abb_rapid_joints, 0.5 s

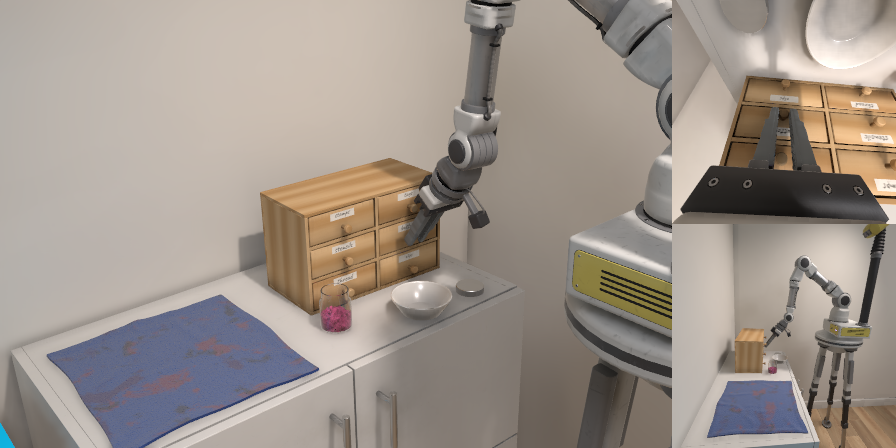R joints -2 50 2 124 8 -29 -3, 527 21 94, 58 -2 -82, 4 100 1, 15. Torso joints 408. Camera -443 902 662, 75 -54 -38, -60 -80 -5
MoveAbsJ [-2.1,50.1,1.9,123.9,8.3,-29.3,-3.4], vmax, fine, tool0;
g_MoveTo 14.9;
Set_torso [407.9];

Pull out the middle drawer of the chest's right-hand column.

MoveAbsJ [-2.1,48.9,2.6,132.9,8.0,-37.2,-2.4], vmax, fine, tool0;
g_MoveTo 10.2;
